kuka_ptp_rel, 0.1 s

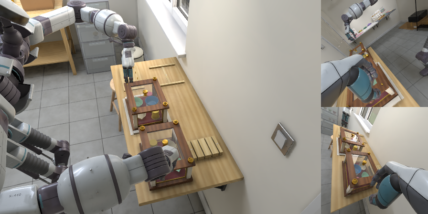R joints 129 88 -105 97 114 -60 -43, 626 -560 237, 0 -1 -100, 70 71 0, 27, tips 21 34 153, 34 82 154, 8 81 154. L joints 104 56 -83 114 108 -62 -43, 594 117 196, 1 0 -100, 9 100 0, 36, tips 21 -30 153, 34 -86 154, 9 -86 155. Torso joints 461. Base. Camera 473 -1040 1067, 19 69 -70, 97 -25 1

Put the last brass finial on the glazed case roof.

R: PTP_REL {A1 -0.22, A2 -0.69, A3 0.15, A4 0.56, A5 0.95, A6 -0.85, A7 -2.30}
R: GRIP(26.9)
L: PTP_REL {A1 -0.43, A2 2.79, A3 -0.25, A4 0.51, A5 -0.74, A6 1.52, A7 1.25}
L: GRIP(35.7)
